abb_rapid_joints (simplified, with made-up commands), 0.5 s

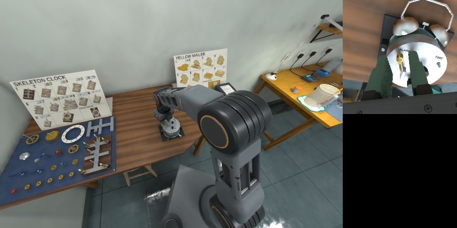R joints -48 23 103 0 53 169, 361 335 100, 0 1 -100, 86 -52 0, 26. Torso joints 473. Base. Head 17 52. Camera 12 189 643, 59 18 -79, 29 -96 0
MoveAbsJ [-47.9,23.4,103.2,0.4,53.1,168.8], v10, fine, tool0;
g_MoveTo 26.4;
Set_torso [472.5];
Set_base [0.0,0.0,0.0];
Set_head [17.0,52.1];

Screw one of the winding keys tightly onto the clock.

MoveAbsJ [-48.0,23.5,103.1,0.4,53.2,137.2], v10, fine, tool0;
g_MoveTo 29.4;
Set_base [0.1,0.0,0.0];
